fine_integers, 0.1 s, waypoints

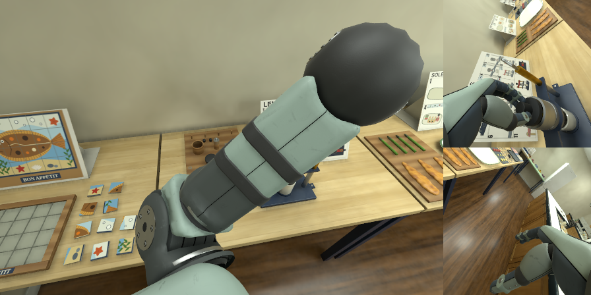R 444 -221 1182, 0 0 -100, 91 -42 0, 81, tips 13 -8 103, 20 86 105, 5 88 106, -9 34 55. L 492 347 1077, -1 2 -100, -97 -25 0, 15, tips 13 -25 104, 20 -52 105, 5 -53 105, -8 -36 47. Base. Head 65 46. Camera 88 73 1552, 29 63 -72, 91 -42 0
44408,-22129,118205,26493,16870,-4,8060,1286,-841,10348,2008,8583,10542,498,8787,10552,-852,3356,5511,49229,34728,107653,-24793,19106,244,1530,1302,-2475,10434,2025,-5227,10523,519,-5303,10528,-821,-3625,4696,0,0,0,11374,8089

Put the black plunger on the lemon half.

44397,-22193,118197,26559,16749,19,8060,1276,-843,10345,2014,8752,10555,493,8804,10550,-854,3339,5498,49263,34819,106383,-24787,19104,245,97,1401,-3577,10133,1962,-4771,10335,475,-4735,10322,-819,-3593,4687,35,-2,0,11328,8078
